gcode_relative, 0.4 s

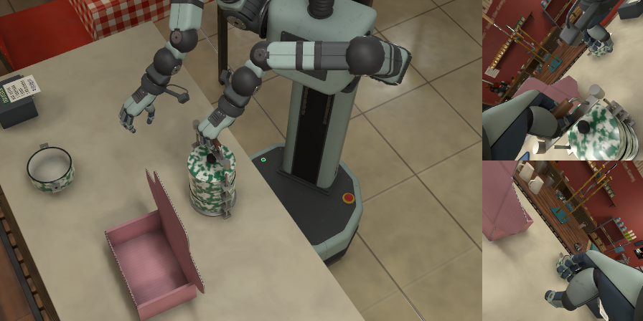R 499 -291 208, 1 -2 -100, 87 -50 2, 35, tips 12 15 104, 18 63 105, 3 63 105, -11 64 102. L 485 -87 249, 0 0 -100, -90 43 0, 0, tips 11 -40 102, 18 -38 103, 4 -39 103, -10 -34 100. Base. Camera 1318 426 1574, -51 -26 -82, -48 88 2

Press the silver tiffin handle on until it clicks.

T2 G91 G1 X1.7 Y1.2 Z-21.6 A-0.2 B3.2 C0.5 S0.3
T2 M100 (ring) 0.2 -1.0 1.2
